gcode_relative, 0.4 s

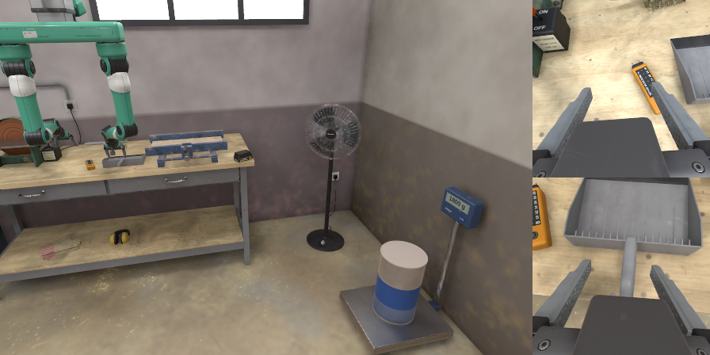R 328 -47 994, 60 8 -80, 3 -100 -8, 80. L 376 221 1076, 72 1 -69, 0 -100 -2, 80. Base. Camera -1718 -545 1682, 89 -19 -41, -22 -98 -1

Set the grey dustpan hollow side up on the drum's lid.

T1 G91 G1 X20.3 Y-7.0 Z-41.9 A-3.7 B4.3 C-1.1 S48.0
